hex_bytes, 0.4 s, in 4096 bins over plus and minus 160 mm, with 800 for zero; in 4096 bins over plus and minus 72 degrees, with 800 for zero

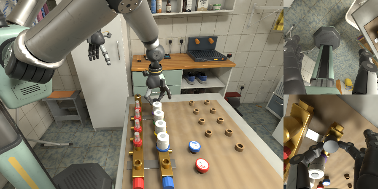R 50 397 591, 1 100 0, 80 -1 60, 27, tips 0 -23 144, 23 78 145, 0 22 145, -23 78 145. L -241 243 792, 0 100 0, 72 0 -70, 126, tips 0 76 145, 23 -74 147, 0 -74 147, -23 -74 147. Base. Camera 482, -2 52 85, 100 4 0

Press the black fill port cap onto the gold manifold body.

7FC7F38A0800800800E758008008008008008008008008008008008007FB7FB7FE800800800000800800800800800800800800800800800800800800800
